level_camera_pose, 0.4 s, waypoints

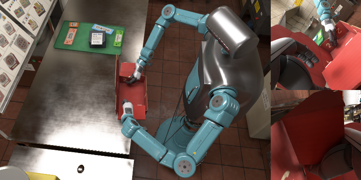R 12 1237 865, -64 75 -13, 0 -17 -99, 0, tips 14 41 123, 22 53 125, 4 55 125. L -5 1111 575, -21 92 32, 1 33 -94, 60, tips 15 -10 124, 21 -84 125, 4 -84 125. Base. Camera 2115, 4 84 54, 100 -4 0
R503809466436575487500483401000t500500500i500500500m500500500 L499778394479592532501533406060t500500500i500500500m500500500 B500500500

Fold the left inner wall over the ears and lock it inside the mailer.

R503810466435575487499483402000t503514495i499488495m500496498 L498784379478585547500549413060
